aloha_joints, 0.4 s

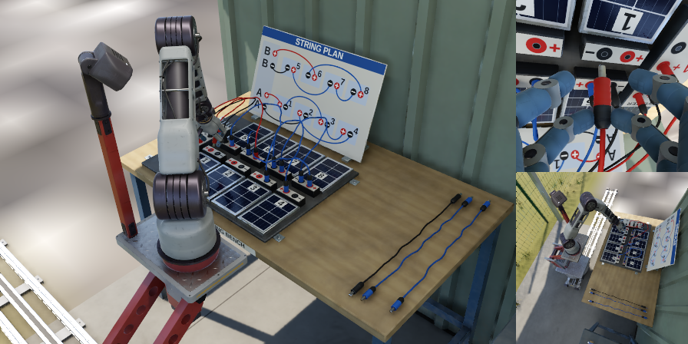R joints -45 38 114 66 -5 -128, 681 434 152, 41 30 -86, -33 93 16, 43, tips 18 -29 147, 18 30 147, -18 14 145, -18 -14 144. Torso joints 513. Camera -415 -1007 1267, 55 60 -58, 71 -70 -6
[-0.793, 0.665, 1.990, 1.149, -0.095, -2.242, 0.34, 0.018, -0.029, 0.147, 0.018, 0.030, 0.147, -0.018, 0.014, 0.145, -0.018, -0.014, 0.144, 0.513]

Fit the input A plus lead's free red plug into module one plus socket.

[-0.956, 0.792, 1.851, 1.419, -0.431, -2.311, 0.34, 0.018, -0.029, 0.147, 0.018, 0.030, 0.147, -0.018, -0.005, 0.136, -0.018, 0.005, 0.136, 0.513]
